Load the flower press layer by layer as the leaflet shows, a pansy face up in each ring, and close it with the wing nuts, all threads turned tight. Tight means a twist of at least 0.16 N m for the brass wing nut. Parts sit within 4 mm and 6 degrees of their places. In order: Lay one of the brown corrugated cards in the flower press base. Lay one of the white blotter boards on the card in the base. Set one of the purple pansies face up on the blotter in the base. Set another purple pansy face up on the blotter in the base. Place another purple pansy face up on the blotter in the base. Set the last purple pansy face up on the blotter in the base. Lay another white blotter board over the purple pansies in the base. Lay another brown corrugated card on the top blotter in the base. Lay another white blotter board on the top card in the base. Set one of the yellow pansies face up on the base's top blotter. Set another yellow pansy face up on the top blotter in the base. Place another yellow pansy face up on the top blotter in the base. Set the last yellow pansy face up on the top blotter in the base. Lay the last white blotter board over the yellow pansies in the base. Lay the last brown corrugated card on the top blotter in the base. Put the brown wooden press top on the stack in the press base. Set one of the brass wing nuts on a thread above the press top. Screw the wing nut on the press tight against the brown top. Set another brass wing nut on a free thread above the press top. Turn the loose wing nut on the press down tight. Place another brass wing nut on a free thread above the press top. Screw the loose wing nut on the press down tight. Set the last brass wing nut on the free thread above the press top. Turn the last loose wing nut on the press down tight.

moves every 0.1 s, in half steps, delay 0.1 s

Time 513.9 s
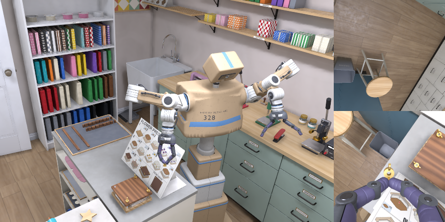C528 R509725542500593463406513532000t500492645i500506646e464660596 L666705582521591463582464456126t500601627i500400630e684631650

R460580490482490496500e444614521
R439584491482496499500e443630537
R412574499487504505500
R394560506496508510500
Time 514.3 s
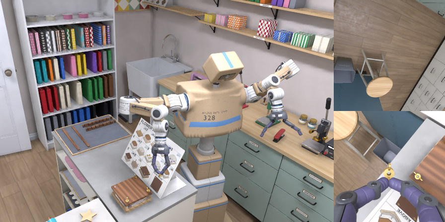C528 R501740539504588453405518525000t500492645i500506646e455678600 L665705582521591463582464456126t500601627i500400630e684631650

R386548518507512513500e476554554 Le500502494
R385542525516514512500e483522544 Le501502496
R381536535520514514500e485502539
R382528539520512514500e487494534
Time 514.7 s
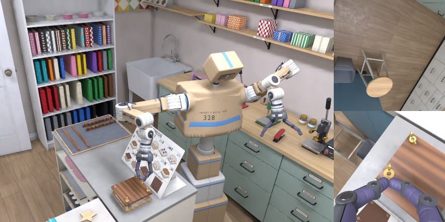C528 R478752542495590457406511533000t500492645i500506646e449691612 L665705582521591463582464456126t500601627i500400630e684631650

R393522542517510514500e489488529
R403522543516510512500e491486524
R426520537513508510500e495486517
R451516525509506505500e497488509 Le498500496
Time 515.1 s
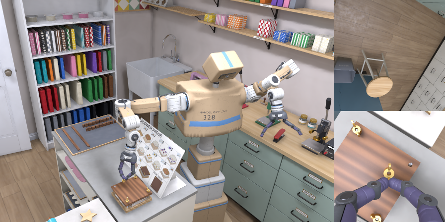C528 R454759550485594471409498541000t500492645i500506646e447690619 L665705582521591463582463456126t500601627i500400630e684631649

R473512516504504504500e497492503
R490508507e499496499
Re498498496
hold
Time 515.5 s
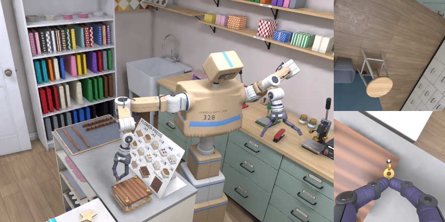C528 R447762554482595475410494543000t500492645i500506646e446688621 L665705582521591463582464456126t500601627i500400630e684631649

hold
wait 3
R504496501
hold
hold
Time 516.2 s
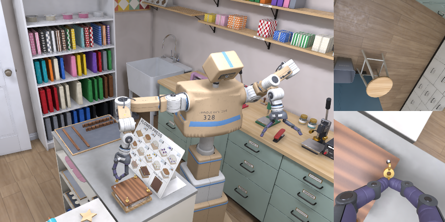C528 R447762554481595475410494543000t500492645i500506646e446688621 L665705582521591463582463456126t500601627i500400630e684631649

hold
hold
Re501482493
Re503474494 Le497502497
Re504466493
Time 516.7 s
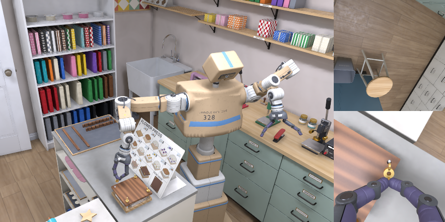C528 R448762554481595475410494543000t500492645i500506646e447687621 L665705582521591463582463456126t500601627i500400630e684631649

Re504470493
Rt500515492i500477487e503476497
Re504478493
Re505474491
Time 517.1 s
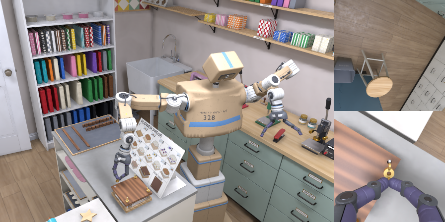C528 R448762554481595475410494543000t500492645i500506646e447681620 L665705582521591463582463456126t500601627i500400630e684631650

Re506470494
Re507470493
R500496503e508468491
Re511466486
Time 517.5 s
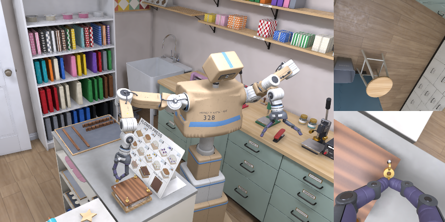C528 R448762554481595475410494543000t500492645i500506646e449673618 L665705582521591463582463456126t500601627i500400630e684631650

Re512464487
Re515462484
Re519460480
Re522458480
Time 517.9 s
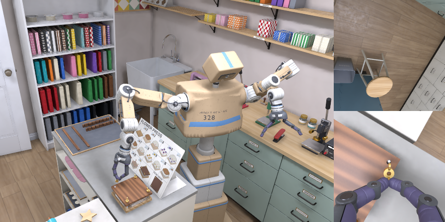C528 R447762554481595475410493543000t500492645i500506646e452664615 L665705582521591463582463456126t500601627i500400630e684631649

Re526458475
Re529460473
R497496500503498497500e523474473
R496498496507494496500
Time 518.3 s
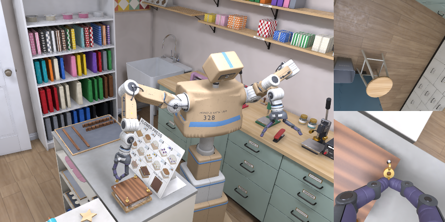C528 R448763554481595476410493543000t500492645i500506646e456658611 L665705582521591463582463456126t500601627i500400630e684631650

R491500489515490493500
R487504485522486488500
R487506485524486487500
R490506487521488490500
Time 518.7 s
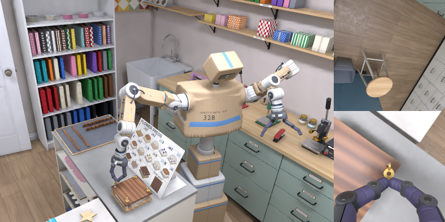C528 R445764551490599487406495535000t500492645i500506646e458659605 L665705582521591463582463456126t500601627i500400630e684631650

R494504494515490493500
R500502500
hold
R502496504500500500500
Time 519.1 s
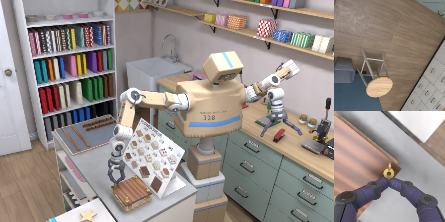C528 R444765549495600495404496529000t500492645i500506646e460663598 L665705582521591463582463456126t500601627i500400630e684631650

hold
R500496503
hold
R502498504
R502498504
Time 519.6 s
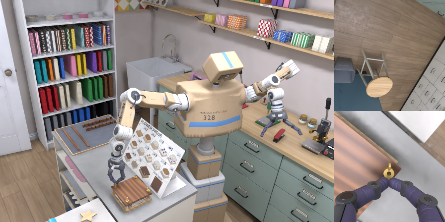C528 R444765549495600496404496529000t500492645i500506646e461663598 L665705582521591463582464456126t500601627i500400630e684631650

R502500504
R500500503
R500500503
R502500504
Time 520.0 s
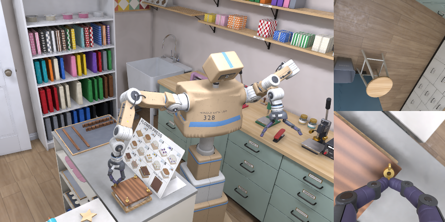C528 R444766549495600495404497529000t500492645i500505646e460663598 L665705582521591463582463456126t500601627i500400630e684631650

R502500504
R502502504
hold
hold
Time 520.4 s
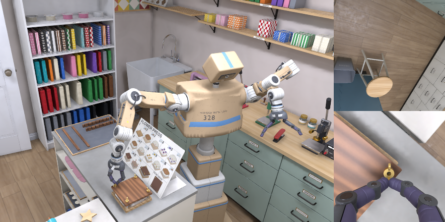C528 R444767549495600495404496529000t500492645i500506646e460664598 L665705582521591463582464456126t500601627i500400630e684631650

hold
R502498504
hold
R503496503
R503494503
hold
R502492504
hold
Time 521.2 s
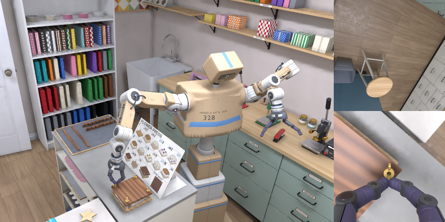C528 R444766549495600496404496529000t500492645i500506646e461664598 L665705582521591463582463456126t500601627i500400630e684631650

hold
R503496503
hold
R502500504
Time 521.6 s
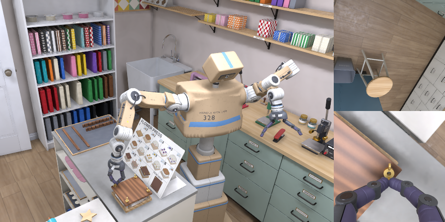C528 R444766549495600496404496529000t500492645i500506646e461663598 L665705582521591463582463456126t500601627i500400630e684631650

R500502503
hold
hold
R506500500500546500500
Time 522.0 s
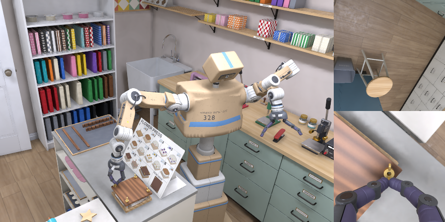C528 R444767549495600496404496529000t500492645i500506646e461664598 L665705582521591463582464456126t500601627i500400630e684631650

R510500498500592500500
R513500495500612500500
R511498494500616500500
R508498491500616500500
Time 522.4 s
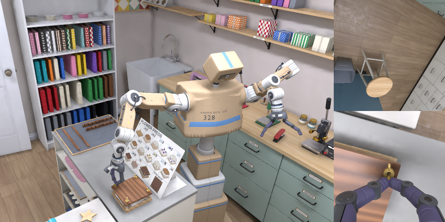C528 R446767548493600499431496572000t500492645i500506646e461666596 L665705582521591463582463456126t500601627i500400630e684631649

R507500490500614500500t500514493i500476486
R504498490499616501500
R501498490499616501500
R498498490500614500500
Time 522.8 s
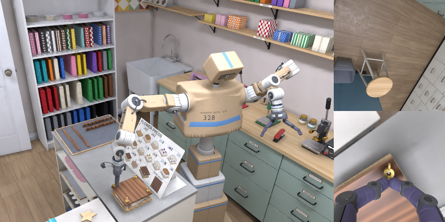C528 R447767546495600504517497598000t500492645i500506646e463671590 L665705582521591463582463456126t500601627i500400630e684631650

R496498490500616500500
R494498492500616500500
R491498495499614501500
R491498497499614501500
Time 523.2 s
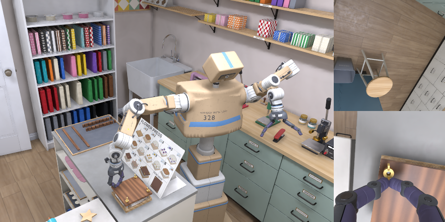C528 R446767544500600507584496554000t500492645i500506646e466675586 L665705582521591463582463456126t500601627i500400630e684631650

R489498500500616500500e504510493
R487498502500616500500e503500497
R487498505500614500500e492504506
R489498509500616500500e485508513
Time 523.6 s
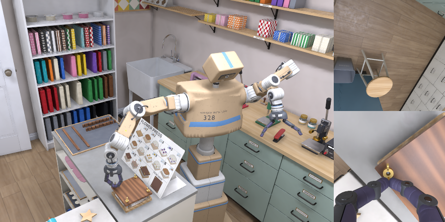C528 R443767543504600506599497484000t500492645i500506646e466676586 L665705582521591463582463456126t500601627i500400630e684631650

R490498510500616500500
R490498513500612500500
R493498516500612500500
R498498517500616500500
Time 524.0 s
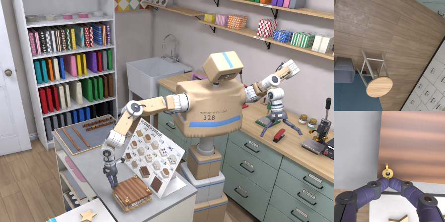C528 R441767544507600500547496412000t500492645i500506646e460679592 L665705582521591463582464456126t500601627i500400630e684631650

R499498518500616500500e472510537
R502498518500614500500e477508536
R506498517500616500500e477520533
R509498517500616500500
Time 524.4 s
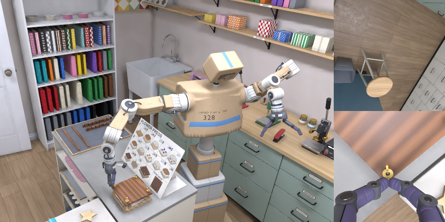C528 R440767547504600495465496406000t500492645i500506646e455682600 L665705582521591463582464456126t500601627i500400630e684631650

R510498515500604500500
R509498511500566500500
R506498506500526500500
hold
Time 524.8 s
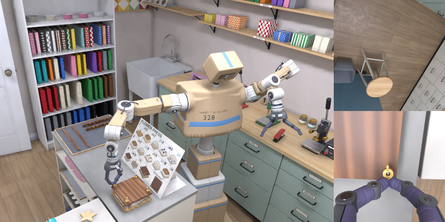C528 R441767548500600493419496441000t500492645i500506646e452686603 L665705582521591463582463456126t500601627i500400630e684631649

hold
R502496504500500500500
hold
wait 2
R502496504
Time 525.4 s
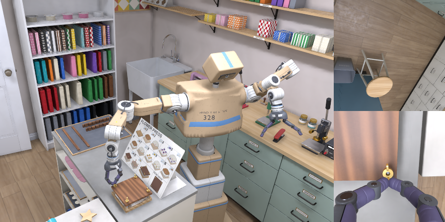C528 R441767548500600493417496444000t500492645i500506646e453686603 L665705582521591463582463456126t500601627i500400630e684631650

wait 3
Ri500477488
Rt500507497i500489495
R504498504t500499500i500500501
R504498504500498500500t500498500i500502500
Rt500496500i500504500
R502498504t500487500i500513499
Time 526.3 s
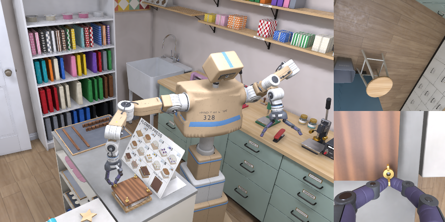C528 R442767548500600493418496443001t500490645i500508647e453686603 L665705582521591463582463456126t500601627i500400630e684631650

Rt500480501i500523499
Rt500485501i500519500
Ri500511500
Ri500503500
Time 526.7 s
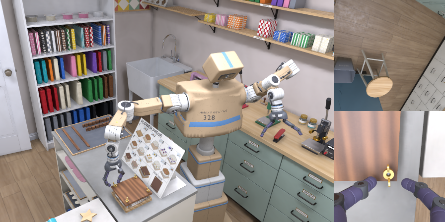C528 R442767548500600494418497443038t500472646i500527646e453686603 L665705582521591463582463456126t500601627i500400630e684631650

hold
R503496503
R506496500
R508496497504484501500
R508496494511456503500
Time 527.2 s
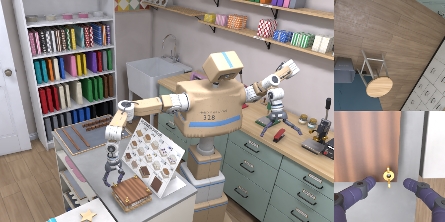C528 R442767548500600495420497440040t500472646i500528646e454683601 L665705582521591463582463456126t500601627i500400630e684631650

R508494494511438503500
R508494494506432500500
R507496498501430499500
R503496503500430500500
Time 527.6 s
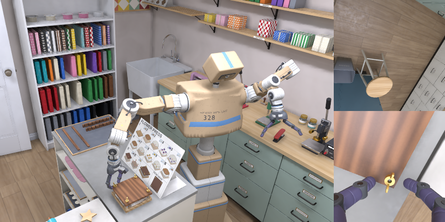C528 R444767546500600501451501413040t500472646i500528646e458678595 L666705582521591463582464456126t500601627i500400630e684631650

R502496504499432501500
R501494501499432499500
R502496504500420500500e507482496
R502498504500402500500
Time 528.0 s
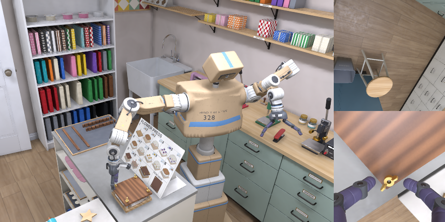C528 R444767546500600500501500400040t500472646i500528646e459677595 L665705582521591463582463456126t500601627i500400630e684631650

R502498504500392500500
R502498504500388500500
R502500504500388500500
R502500504499388499500
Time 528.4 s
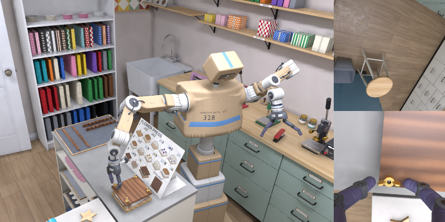C528 R444768546500600501571501430040t500472646i500528646e460673594 L665705582521591463582463456126t500601627i500400630e684631650

R500498503499388499500
R502498504500388500500
R502498504499386501500
R503496503499386501500
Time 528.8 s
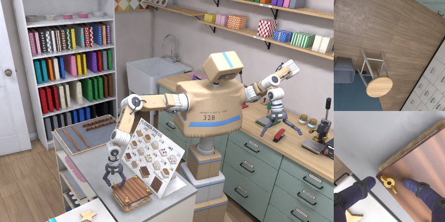C528 R444768546500600500600500504040t500472646i500528646e462669592 L665705582521591463582463456126t500601627i500400630e684631650

R503496503500386500500
R502496504500388500500
R502496504499388499500
R500496503499388499500
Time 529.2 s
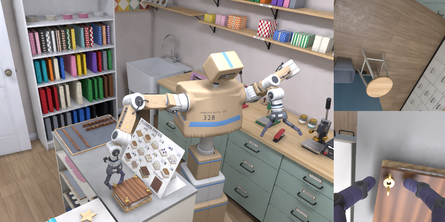C528 R444768546500600500564500577040t500472646i500528646e465665590 L665705582521591463582463456126t500601627i500400630e684631650

R500496503500390500500
R500496503499388501500
R502496504499386499500
R502496504499388499500
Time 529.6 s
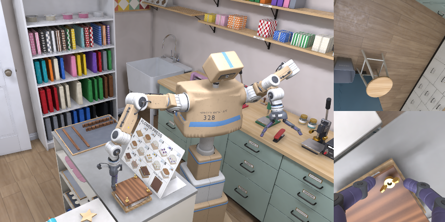C528 R443768546500600500487500599040t500472646i500528646e469662588 L665705582521591463582463456126t500601627i500400630e684631650

R500496503499388501500
R501496501499388501500
R503496503500390500500
R502496504500388500500
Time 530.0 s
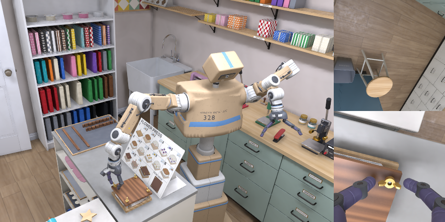C528 R444768546500600500413500550040t500472646i500528646e475661583 L665705582521591463582463456126t500601627i500400630e684631650

R500496503499388499500
R500496503499390499500
R500496503500416500500
R502496504500460500500
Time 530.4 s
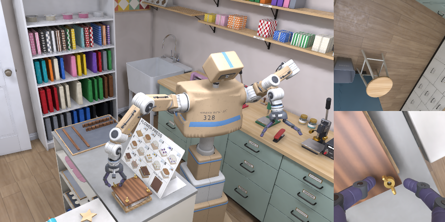C528 R443768546500600500402500483040t500472646i500528646e478661581 L665705582521591463582463456126t500601627i500400630e684631650

hold
R503496503
Rt500502500
R501496501500500500500t500505500i500496501
Rt500505500
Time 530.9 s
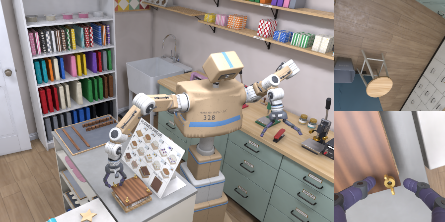C528 R444768546500600500404500473040t500472646i500528646e478662580 L665705582521591463582463456126t500601627i500400630e684631650

Rt500505500i500495500
Rt500505500i500494500
Rt500505500i500494500
Rt500505500i500495500
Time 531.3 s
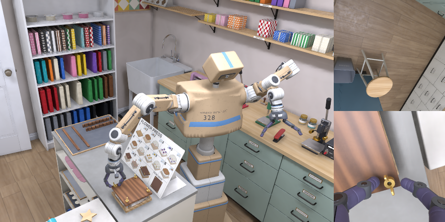C528 R444768546500600500404500473029t500478646i500524647e478662580 L665705582521591463582463456126t500601627i500400630e684631650

Rt500505500i500494500
Rt500505500i500494500
Rt500505500i500494500
Rt500505500i500494500
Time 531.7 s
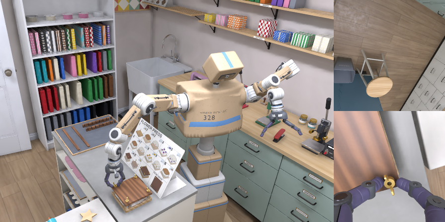C528 R444768546500600500404500473016t500484646i500517647e478662580 L665705582521591463582463456126t500601627i500400630e684631650

Rt500500499i500494500
Rt500505498i500492497
Rt500512495i500483492
Rt500519492i500476487
Rt500518491i500476487
R502498504t500519491i500475487
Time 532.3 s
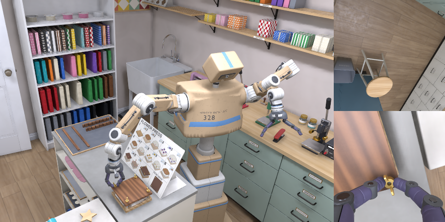C528 R444768546500600500404500473009t500487646i500513647e478662580 L665705582521591463582463456126t500601627i500400630e684631650

hold
Rt500518492
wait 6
R502498504500530500500
R502498504500574500500
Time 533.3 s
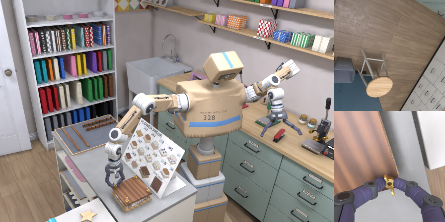C528 R444768546500600500403500475009t500487646i500513647e478662580 L665705582521591463582463456126t500601627i500400630e684631650

R502498504500602500500
R502498504500612500500
R502496504500616500500
R503496503500614500500
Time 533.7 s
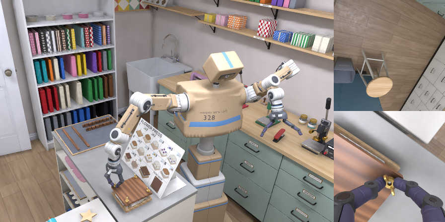C528 R444768546501600500412500547008t500487646i500513647e475661583 L665705582521591463582463456126t500601627i500400630e684631650

R503498503500614500500
R503498503500614500500
R503496503501614501500
R503496503501612501500
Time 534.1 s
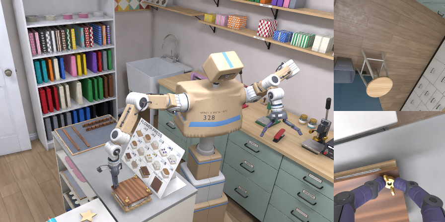C528 R443768546500600500485500599009t500487646i500513647e469662588 L665705582521591463582463456126t500601627i500400630e684631650

R503498503500614500500
R503496503499614501500
R503496503499612501500
R503498503500612500500
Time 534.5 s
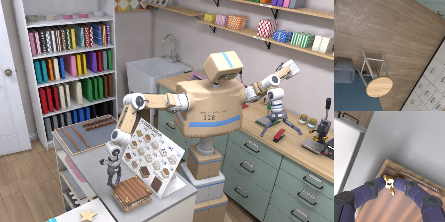C528 R443768546500600500563501578009t500487646i500513647e465665591 L665705582521591463582464456126t500601627i500400630e684631650

R503498503500614500500
R503496503500612500500
R503496503500612500500
R501496501500614500500
